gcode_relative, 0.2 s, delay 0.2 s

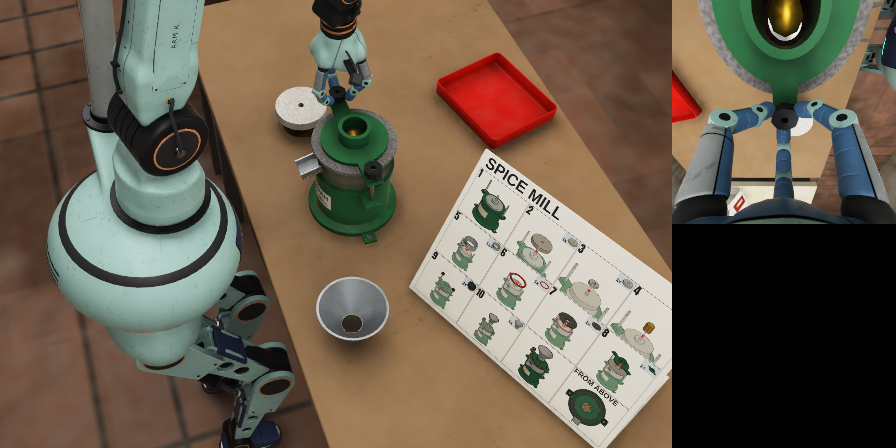R 299 91 206, 0 1 -100, -86 51 0, 24, tips 0 -20 146, 18 11 146, -17 9 146. Base. Camera -63 -894 1275, 20 54 -82, 94 -34 0

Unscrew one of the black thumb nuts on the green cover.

G91 G1 X-0.4 Y0.3 Z0.1 A0.0 B0.0 C12.3 S9.2
